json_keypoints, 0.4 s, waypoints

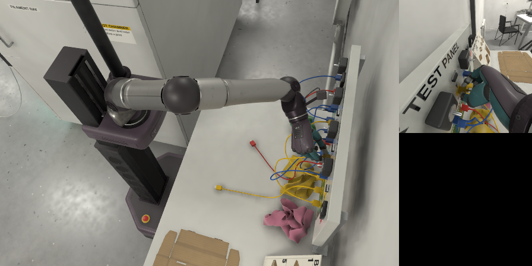R 732 -14 308, 69 -5 -72, -7 -100 0, 3, tips 14 35 123, 19 61 125, 7 45 62, -10 43 56, -22 42 51. Base. Camera 635 -531 1276, -27 45 -85, 94 30 -14
{"arm": {"points": [649.0, -8.2, 394.6, 732.6, -2.5, 307.9, 731.0, -25.5, 307.9], "thumb": [13.5, 34.9, 123.3], "index": [19.0, 61.2, 125.3], "middle": [6.6, 44.6, 62.5], "ring": [-9.8, 42.9, 55.8], "little": [-21.8, 42.1, 50.8]}, "base": [0.0, 0.0, 0.000]}

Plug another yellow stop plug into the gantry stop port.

{"arm": {"points": [649.4, -9.8, 393.4, 732.9, -3.5, 306.9, 732.0, -23.5, 306.9], "thumb": [21.3, 53.9, 116.2], "index": [19.6, 39.8, 116.6], "middle": [6.6, 44.9, 63.0], "ring": [-9.9, 43.0, 55.5], "little": [-21.4, 42.3, 51.0]}, "base": [0.1, 0.0, 0.000]}
